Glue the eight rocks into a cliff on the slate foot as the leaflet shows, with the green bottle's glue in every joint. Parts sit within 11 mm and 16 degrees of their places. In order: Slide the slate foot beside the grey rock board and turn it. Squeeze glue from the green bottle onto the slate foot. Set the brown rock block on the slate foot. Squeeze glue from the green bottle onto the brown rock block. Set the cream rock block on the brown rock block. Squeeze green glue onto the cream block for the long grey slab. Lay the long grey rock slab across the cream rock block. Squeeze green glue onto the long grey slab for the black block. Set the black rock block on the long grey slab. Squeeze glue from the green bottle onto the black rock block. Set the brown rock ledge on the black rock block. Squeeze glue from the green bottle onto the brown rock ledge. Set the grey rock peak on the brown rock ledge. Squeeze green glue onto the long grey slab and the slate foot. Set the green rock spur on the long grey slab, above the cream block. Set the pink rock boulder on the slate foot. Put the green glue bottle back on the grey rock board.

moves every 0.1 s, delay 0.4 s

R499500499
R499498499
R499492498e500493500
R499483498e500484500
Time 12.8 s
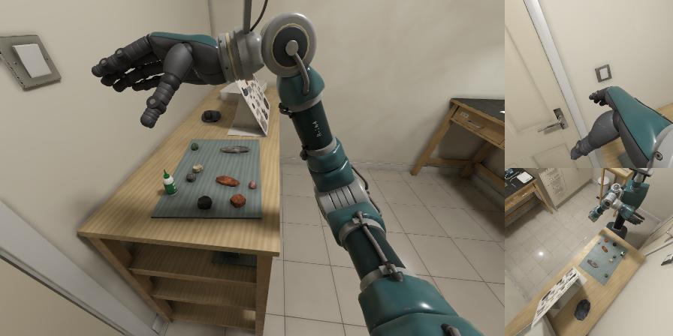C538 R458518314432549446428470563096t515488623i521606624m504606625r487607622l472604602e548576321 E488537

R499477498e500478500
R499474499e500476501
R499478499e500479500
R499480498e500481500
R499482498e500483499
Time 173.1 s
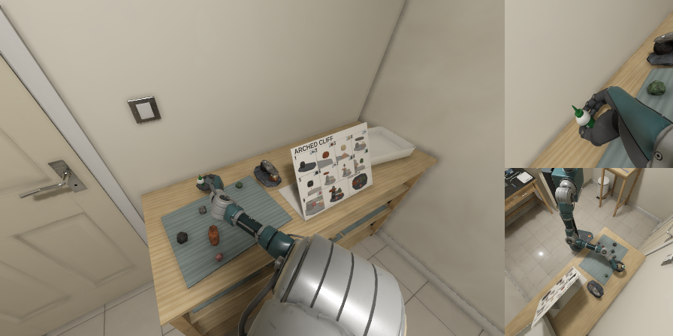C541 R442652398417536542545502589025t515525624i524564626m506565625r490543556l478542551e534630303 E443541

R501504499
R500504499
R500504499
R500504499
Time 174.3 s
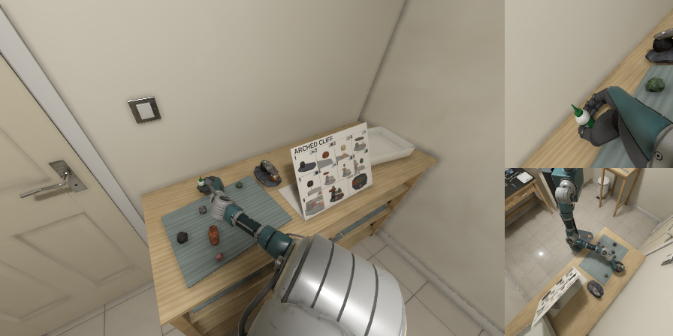C541 R442656399418540541546503589026t516524624i524565626m506565625r490543556l478542551e533630304 E443541

Rt499492500i500511500m500510500r500499502
Rt499495500i500509500r500498506l501498505
R504496497r500499504l500499503
R514489492r500499507l501499506
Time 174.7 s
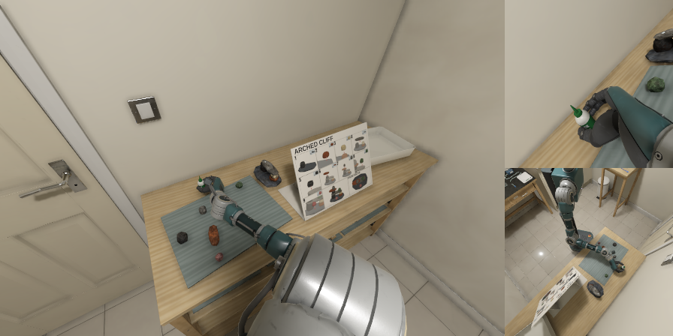C541 R442656399418540541546503589031t516522624i524568626m506568625r490543556l478542551e534630303 E443541

R522478485501498498500r500499505
R523463479501494493500l501499504e549475515
R513460468500490489500e550464525
R496472453499486485500r500500501
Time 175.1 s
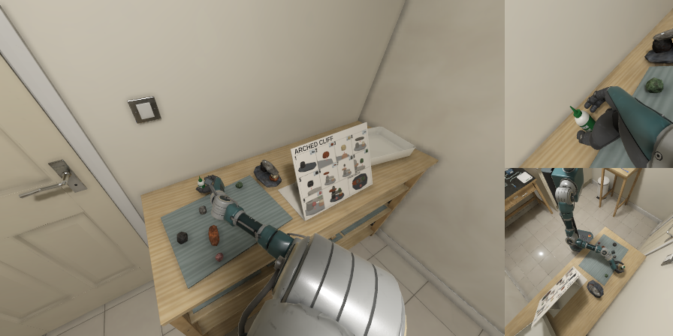C541 R444655398418540541546503589046t515516624i524578626m506577625r490541561l478540555e535630303 E443541

R483487442499483482500t500496500i500504500m500505500
R478494438499482480500t500495500i500505500m500506500e509477521
R478497439499481479500e501479523
R479499441499481479500m500502500e492483523
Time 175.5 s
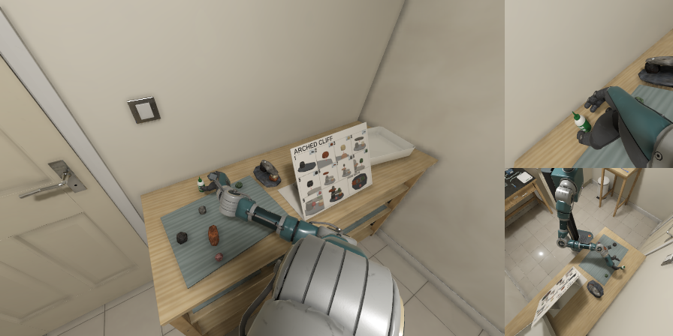C541 R451642387419549533536498593047t515516624i524578626m506577625r490540566l479539559e552621308 E443541

R480505443499481479500e485492519
R481517448500483481500e480502510
R484525458500486485500
R490525471499490490500
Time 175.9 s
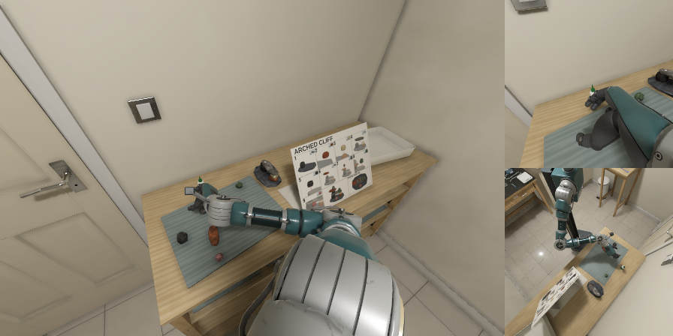C541 R443641361431571512509492599056t515512624i524582626m506583625r490540566l479539559e557612316 E443541

R495520483499495495500
R498511492500498498500
hold
hold
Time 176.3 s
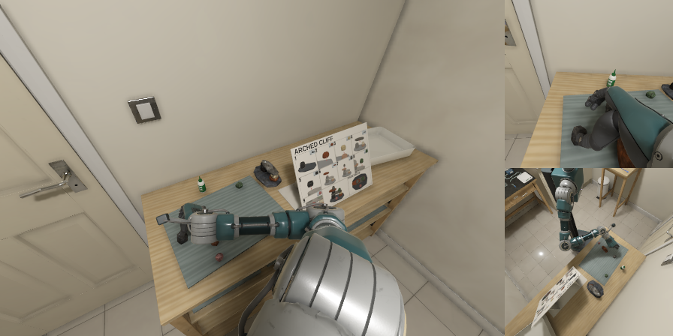C541 R437649340450587499485493599057t515511624i524583626m506583625r490540566l479539559e549613320 E443541

hold
hold
R500499500
hold
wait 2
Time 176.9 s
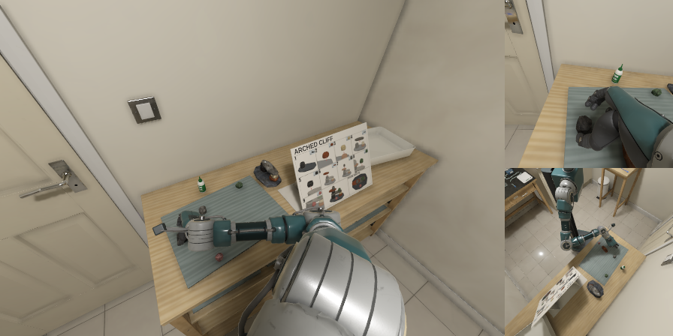C541 R436653337453588497482494598057t515511624i524583626m506583625r490540566l479539559e547615319 E443541

R500500499
R499502500
R498503500
R499504499
R500505499
R501505499
